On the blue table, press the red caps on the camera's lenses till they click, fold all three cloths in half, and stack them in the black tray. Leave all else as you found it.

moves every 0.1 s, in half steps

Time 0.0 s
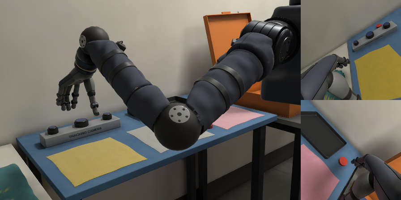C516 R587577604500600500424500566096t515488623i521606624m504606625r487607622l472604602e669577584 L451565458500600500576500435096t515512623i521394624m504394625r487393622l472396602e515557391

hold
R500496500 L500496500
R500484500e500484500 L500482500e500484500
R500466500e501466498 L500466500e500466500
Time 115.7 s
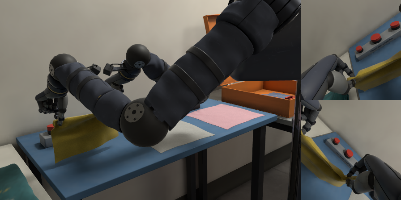C516 R467576496491599512427486567000t514539623i517555624m506545563r490543556l478542551e542572520 L429576468491599511564514425000t514461623i517447624m507455563r490457556l478459551e499552386

R489500515502500502500 L489500515502500502500
R478502531505500505500 L478502531507500505500
R470504543510500508500e495494534 L470504543510500508500
R465504548512500508500 L465504548510500508500
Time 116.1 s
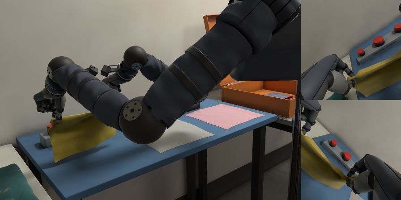C516 R462577502488598516427481566000t514539623i517555624m506545563r490543556l478542551e541571524 L424577473488598516564520426000t514461623i517447624m507455563r490457556l478459551e498552391

R464504551512500508500 L464502551510500508500
R465504548510500510500 L465502548512500510500
R467504546510500510500 L467504546512500510500
R472506541510500508500 L471506539510500510500
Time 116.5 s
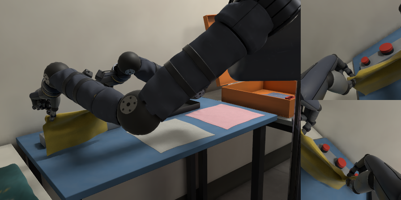C516 R454577513482595524429470564000t514539623i517555624m506545563r490543556l478542551e540570530 L416577485483596524562529427000t514461623i517447624m507455563r490457556l478459551e496551401

R490510519508500507500 L487510517508500507500
R507516492505500503500 L507516492505498503500
R517518474 L517520474
R524520466502500502500 L524520466502500502500
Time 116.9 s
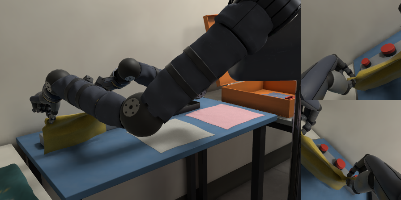C516 R454581513480594528430466563000t514539623i517555625m506545563r490543556l478542551e542571530 L416581485479594527562534429000t514461623i517447624m507455563r490457556l478459551e498554400

R525522466 L525522466
R525524466 L526524468
R524524468e512508487 L524524468
R526528468e514508489 L524526468
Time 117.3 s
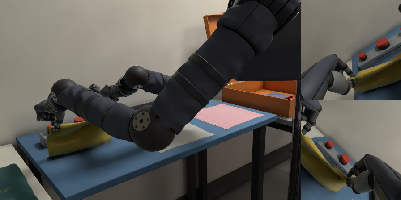C516 R459586506479594528430465562000t514539623i517555625m506545563r490543556l478542551e546573527 L422586477479594528561535429000t514461623i517447624m507455563r490457556l478459551e503559392

R526532468 L526530470
R526534470498500498500 L528536469
R528536469 L528538469498500498500
R528536469498500498500 L528536469497500497500
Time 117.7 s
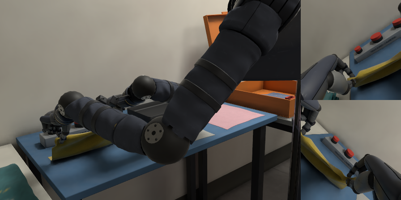C516 R465593499479594527430466563000t514539623i517555625m506545563r490543556l478542551e550576524 L428593471479594527561534429000t514461623i517447624m507455563r490457556l478459551e509562385

R526536470497500497500 L526536470497500497500
R526538468495500497500 L526536468495500497500
R525536466495500497500 L526536468
R525534466495500497500 L524536468497500497500
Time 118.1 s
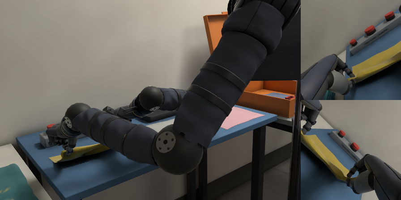C516 R471602492481595525429470564000t514539623i517555625m506545563r490543556l478542551e555578520 L434601464481595525562531428000t514461623i517447624m507455563r490457556l478459551e515564379

R522532471 L524532468495500497500
R520528471498500498500e510504488 L522528471
R517522474497500497500 L517522474498500498500
R514518481497500497500 L514518479
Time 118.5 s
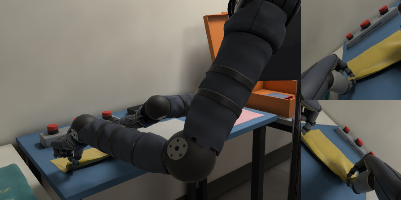C516 R476608485483596523429472564000t514539623i517555625m506545563r490543556l478542551e558579516 L438608457483596523563528428000t514461623i517447624m507455563r490457556l478459551e519565374

R510510490 L510510490498502498500
L503504497
R500500500
hold
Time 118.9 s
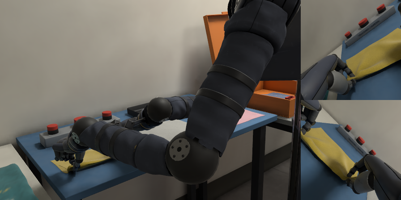C516 R477609484484596522429473564000t514539623i517555625m506545563r490543556l478542551e559580516 L439609455483596522562527427000t514461623i517447624m507455563r490457556l478459551e520565373

hold
Rt502512495i501488495m500500501r500500501 Lt503488496i502510496m500500501r500500501l500500501
Rt502504498i500496498m500500502r500499502l500499501 Lt502496499i501502499m500502503r500502503l500500503
Rt501494501i498505501m500500506r500498505l500499504 Lt501505501i499493501m500500506r500502505l501502507
Rt501492501i498508501m500499506r500498508l501498505 Lt501508501i498490501m500501507r500502508l501502504
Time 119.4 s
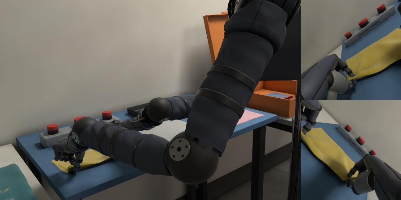C516 R477609484484596522428473564000t514538623i517556624m506545565r490542558l478541552e559580515 L439609455483596522562527427000t515462623i517445624m507457566r490459559l478459554e520565373

Rt501491501i498508501m500499505l501499504 Lt501509501i498490501l500501502
Rt500495501m500500503r500499505 Lt500505501i499494501m500500502r500500504l500500502
Ri500502500m500500502r500500502l500500502 Li500498500m500500502r500500502
Rm500500502 Lm500500502
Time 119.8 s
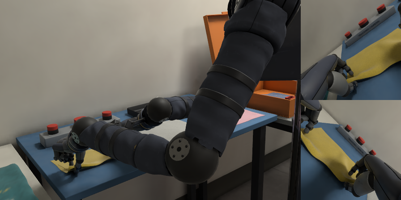C516 R477609484484596522428473564009t515530625i515564625m506544571r490540565l478540557e559580515 L439609456483596522562527427008t515469624i515436625m507456571r490460565l478461558e520565373

Rt500495500i500505500m500500502r500500501l500500502 L502498500t500507500i500495500l501500502
R502496500m500500502 L502496498t500508500m500500502
R502494498t500493500i499507500 L502496498t500509500i500492500
R503494497t501495500i500505500m500499501 L502494498t500505500
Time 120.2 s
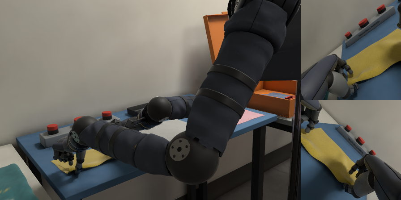C516 R477609484484596522428473564017t515525625i515569625m507544573r490540566l478540559e559580515 L440608455484596522562527427018t515477624i515431625m507457574r490460566l479461560e520565372

R502494498m500499501l501499501 L502494498
Rt500498500
R500498500
hold
hold
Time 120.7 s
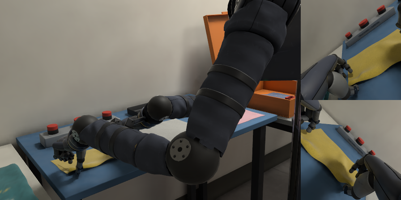C516 R478608483484596522428473564021t515521625i515572625m507543574r490540566l479539559e558580515 L440608455484596522562527427022t515479624i515427625m507457574r490460566l479461560e520565372

R505484495498500498500 L505484495498498498500
R508470490495500497500t500506500i500496500 L506470491495498497500t500495500i499503500
R503472495491500494500i500495500 L503470495492500493500t500494500i499504500
R497480507486500491500t500506500i500495500 L497478505487500488500i500504500
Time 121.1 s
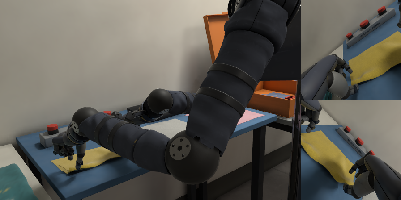C516 R479603482486597518428478565016t515525625i515569625m507543574r490540566l479539559e558579514 L441603454486597518564523426017t515475624i515430625m507457574r490460566l479461560e519563371

R488488521481500486500t500504500i500495500 L488488519480500484500t500496500i500504500
R480496531475500481500t501511497i501490497m500500499r500500499l500500499 L480496529473500481500t500497500i500504500
R477500536473500479500t500501500i500498500m499500500l500500501 L476500534471502480500t500501500i500501500
R477500536471500480500t501508498i501492498m500500499l500500499 L476498534471500480500t501490497i502510497m500500499r500500499l500500499
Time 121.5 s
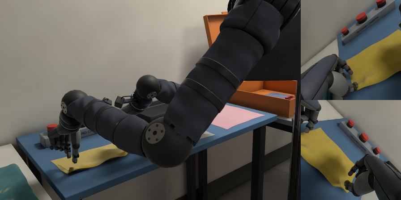C516 R476602487500600501426499568004t516533623i516561624m506543574r490540566l479539559e556579516 L438602458500600501565500424012t515472624i515433625m507457574r490460566l479461560e507560382

R478500533473500481500t499496501i499503501m500500501l500500501e481492516 L478498531473500481500t500499500i500502500m499500501r501500500l500501500
R482500528476500483500 L481500527476500485500t501490498i501509498m500500499r500500499l500500499
R488508521483500487500r500500501 L488506519481500490500t501482494i502517494m500500497r500500497l500500497
R494514511491500494500 L494512511488500492500t499503501i499497501m500500501r500500501l500500501
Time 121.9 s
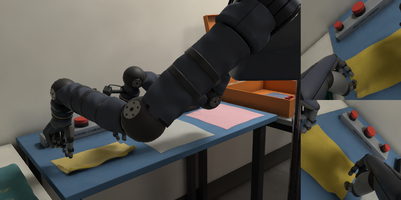C516 R472603492513598483428521566008t515530624i515563625m506543574r490540566l479539560e552577518 L434602463512598483564479426000t516461622i517445622m507457573r490460565l478461558e498553396

R497522507495500497500 L497520505r500500501
R498528502498500498500 L498526502m500500502l500500502
R500528500 L500528500500500500500t500505501
R500526500e503500514 L500526500i500499500
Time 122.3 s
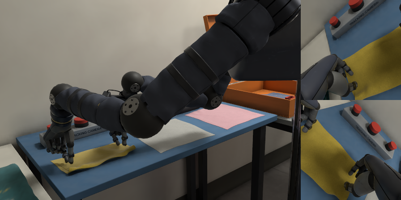C516 R472608493514597480428524565009t515530624i515564625m506543575r490540566l479539560e554578519 L433608464514597481563476426009t515470624i515436625m507457574r490460566l478461560e498553399

R500516502e499498516 L500516502
R500504502
L502504500l501500500
Ri499503501
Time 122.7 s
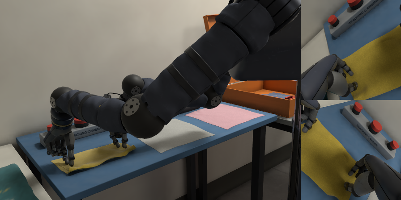C516 R471610493514597481428523565008t515530624i515562625m506543575r490540566l479539560e553577521 L433609464514597481563477426009t515470624i515437625m507457574r490460566l479461560e498554400

R500504502 L500504500i500498501
R495504507e494498509 L494504509
R489504517i499504501e488494521 L486504521i499497501
R486502521i499505502e487492523 L481504528
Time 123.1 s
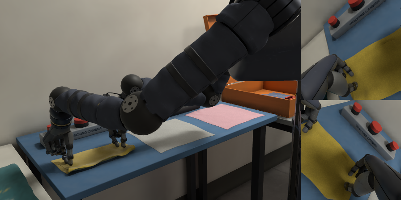C516 R470610495514597481428523565008t515530624i515561625m506543574r490540566l479539560e552577523 L431609467514597481563476426007t515470624i516440625m507457574r490460566l479461560e497553403

R484502522i499506502e487490523 L480502529i499494501
R486502521e487490523 L481502525i499493502
R488504519i499507501e488492521 L484502522i499492502
Ri499508501e493496514 L491502514i499492502
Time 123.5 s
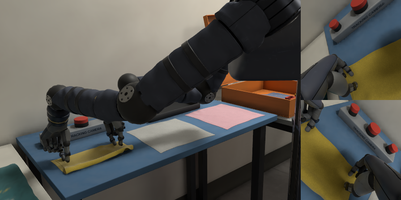C516 R467610499514597481428523565008t515530624i515562625m506543574r490540566l479539560e549575528 L428609472514597481563476426008t515470624i516439625m507457574r490460566l479461560e495549410

R497504505 L495504505i499492501
Li498491501
Ri498509501
Li498491502
hold
Li498491502
Ri499508502
Li499491501
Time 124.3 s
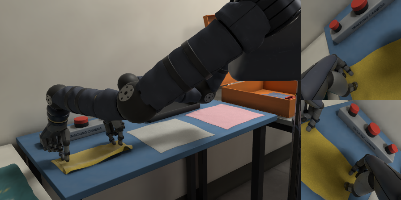C516 R467609499514597481428523565009t515530624i515564625m506543575r490540566l479539560e549575529 L428609472514597481563476426009t515470624i515437626m507457574r490460566l479461560e494549411

Li499491501
Li499491501
R498504502 L498504500
R498488502e492494510 L498488500i498491501
R498468502e481484525 L500466500
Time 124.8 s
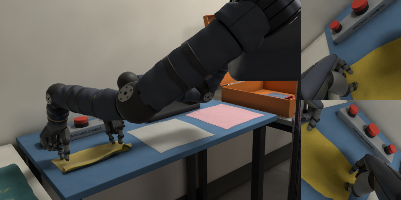C516 R467607499514597481428523565012t515530624i514570627m506543574r490540566l479539560e548574529 L428607472514597481563476426012t515470624i514429626m507457574r490460566l479461560e494549411

R503446503500496500500i499500500e476476542 L509446494500496502500i499498500
R514436507500490502500i500494499e481476545 L523436485500490502500i501506499
R527444511503480505500i501494499e504486546 L549444469503480505500i501507499
R536458517506472509500i501495499 L568458455506472507500i501506499
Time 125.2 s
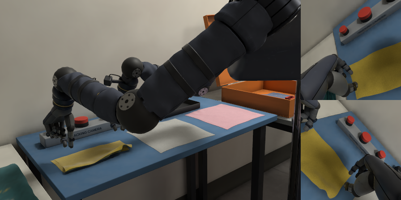C516 R471595502513598484420520557010t515529624i515566626m506543574r490540566l479539560e546570539 L435595467512598484572480433010t515471624i515434625m507457574r490460566l479461560e496551400

R541468522506466509500 L581472446506468507500
R542472524506464509500 L584474445506466509500
R544474523506466509500 L586474445506464509500
R544474523506466509500 L584474445506464509500e551522432
